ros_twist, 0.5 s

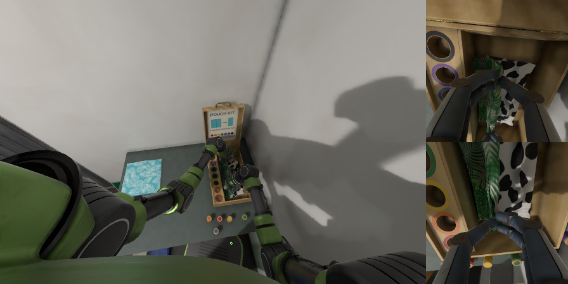R 404 -35 80, 1 -3 -100, 35 -94 4, 0, tips 0 -8 145, 12 6 145, -12 6 145. L 585 32 86, 1 -3 -100, 35 -94 4, 0, tips 0 9 145, 12 -6 145, -12 -6 145. Base. Camera 105 15 976, 56 12 -82, 22 -98 0

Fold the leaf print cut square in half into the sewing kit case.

right_twist: {linear: {x: 0.018, y: -0.051, z: -0.053}, angular: {x: -0.08, y: -0.04, z: 0.00}}
right_gripper: {position: 0.000}
right_thumb: {thumb_x: 0.000, thumb_y: 0.000, thumb_z: 0.000}
right_index: {index_x: 0.000, index_y: 0.000, index_z: 0.000}
right_middle: {middle_x: 0.000, middle_y: 0.000, middle_z: 0.000}
left_twist: {linear: {x: 0.021, y: -0.052, z: -0.056}, angular: {x: -0.08, y: -0.04, z: 0.00}}
left_gripper: {position: 0.000}
left_thumb: {thumb_x: 0.000, thumb_y: 0.000, thumb_z: 0.000}
left_index: {index_x: 0.000, index_y: 0.000, index_z: 0.000}
left_middle: {middle_x: 0.000, middle_y: 0.000, middle_z: 0.000}
cmd_vel: {linear: {x: 0.000, y: 0.000}, angular: {z: 0.000}}
